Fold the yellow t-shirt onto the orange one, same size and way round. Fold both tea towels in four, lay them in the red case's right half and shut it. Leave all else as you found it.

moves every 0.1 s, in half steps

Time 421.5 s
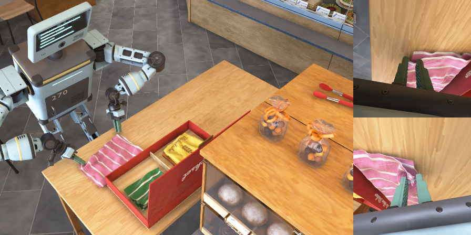C544 R368854531558581504430547554018e267793498 L409854584510591459570464438016e464782651

R488476501491484510503 L492476506504482504504
R494468502487480513500 L494472502504478506500
R494466502485478515504 L496470500504478506504
R492466502487478515500 L494470498504476506500
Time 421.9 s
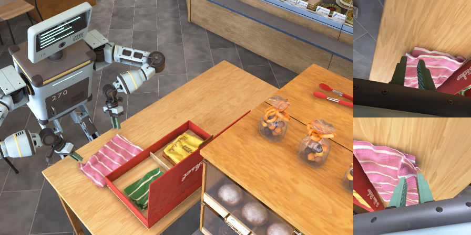C544 R365848531550586504420545539022e269789496 L407848585512592463580469449022e464781648

R492466500487480515500 L494472498506476506500
R494476500489484511500 L496480498504482506500
R498490502 L498490498
hold
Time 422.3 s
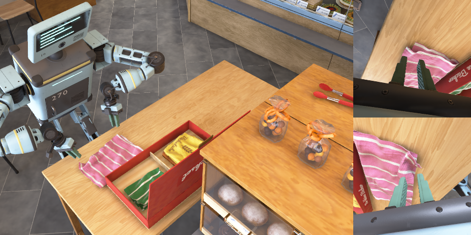C544 R364843532543590503413541527022e272785495 L406843585513593466587473459022e463779645

hold
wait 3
R502500498
hold
hold
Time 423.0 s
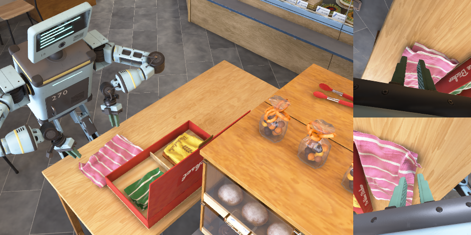C544 R364843531543590503413541527022e272785495 L406843585513593466587473459022e463779645

R504498498500498500506 L500500498500498500506
R523494491496488504500 L494496492500488502500
R541490484491476510511e555484487 L491494483500476506509e492502469
R551490481491470512500e569480488 L489494477498470508500e490504465
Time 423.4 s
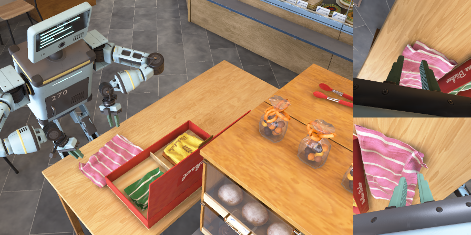C544 R369842530540592504410539518022e278784494 L405843583514593467591475467033e463780642

R551490481491472512517e567482492 L489492475498468508506
R551488481491472512500 L487492475498468508500
R549488481491470512505 L489492475498470508505
R549488481491470512500 L489494475500470508500
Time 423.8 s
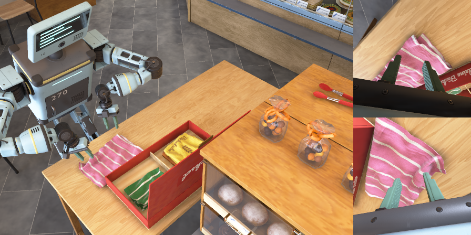C544 R380840526531595506405531495044e292780492 L403841578516594469597480490044e460782635

R551488481489470511506 L489494475500468508506
R551490481489472511500 L487494475498470508500
R549494485491472512505 L487496475498470508505
R547498491493474512500 L487500473498470508500
